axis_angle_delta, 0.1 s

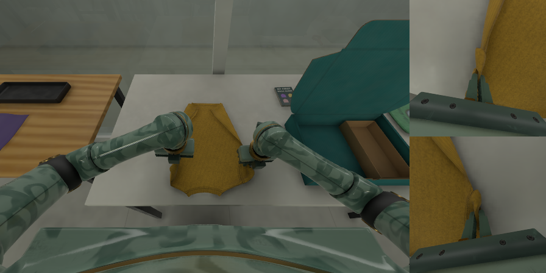R 367 -160 17, 10 6 -99, 8 -100 -5, 8. L 367 100 62, 10 13 -99, 2 -99 -13, 4. Base. Head 0 57. Camera 134 0 566, 54 0 -84, 0 -100 0

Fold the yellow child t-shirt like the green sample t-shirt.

right position: 0.0 0.0 -0.2; rotation: 0.59 0.81 -0.08 0.1; gripper: 0.9
left position: -0.1 -1.4 0.0; rotation: 0.94 0.24 0.25 1.3; gripper: 0.3
base: 0.0 0.0 0.0
head: 0.0 -0.1
